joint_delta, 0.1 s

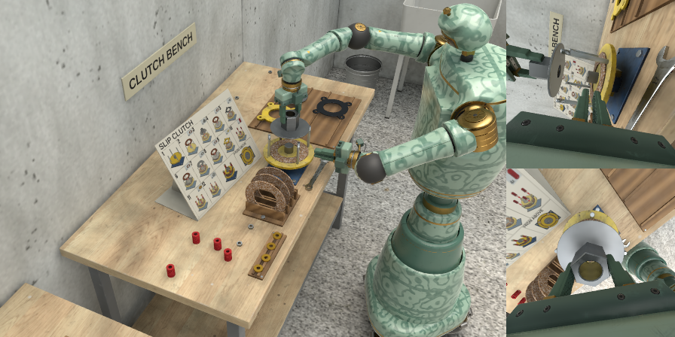R joints 105 5 -108 53 -102 101 -116, 581 -63 218, 0 0 -100, -77 -64 1, 56. L joints 74 12 -127 104 2 -104 -116, 473 -23 91, 93 -35 -9, -8 3 -100, 9. Torso joints 405. Base. Camera 592 1529 1273, 6 -77 -63, -100 -7 -1

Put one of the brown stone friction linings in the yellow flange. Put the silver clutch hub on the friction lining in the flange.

R487505500511496484513490 L512539495552493485498501 B500500500
